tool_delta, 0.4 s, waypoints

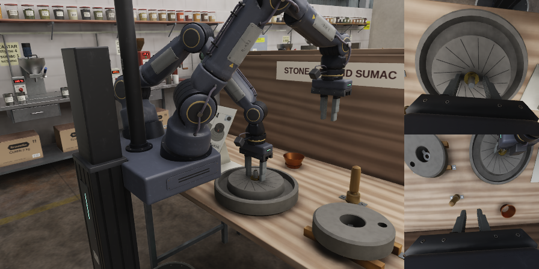R 402 240 936, 0 100 0, -62 0 79, 25. L 166 441 942, 0 100 0, -62 0 79, 52. Base. Camera 521, -1 29 96, 100 4 0

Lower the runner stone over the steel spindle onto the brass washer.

R540460534500500485500 L501512451500500500500 B500500500
